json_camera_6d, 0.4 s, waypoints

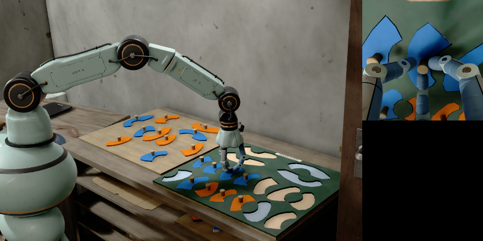R 172 164 1726, 6 93 36, 47 29 -83, 20, tips 0 -19 147, 16 9 147, -15 9 147. Base. Camera 817, -6 -93 -36
{"arm": {"position": [0.172, 0.164, 1.726], "rotation": [0.882, -0.215, 0.419, 0.468, 0.295, -0.833], "gripper": 0.020, "thumb": [0.000, -0.019, 0.147], "index": [0.016, 0.009, 0.147], "middle": [-0.015, 0.009, 0.147]}, "base": [0.000, 0.000, 0.000]}

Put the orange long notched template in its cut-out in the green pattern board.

{"arm": {"position": [0.169, 0.135, 1.726], "rotation": [0.874, -0.221, 0.433, 0.484, 0.299, -0.823], "gripper": 0.026, "thumb": [0.000, -0.022, 0.147], "index": [0.019, 0.010, 0.147], "middle": [-0.018, 0.011, 0.147]}, "base": [0.000, 0.000, 0.000]}
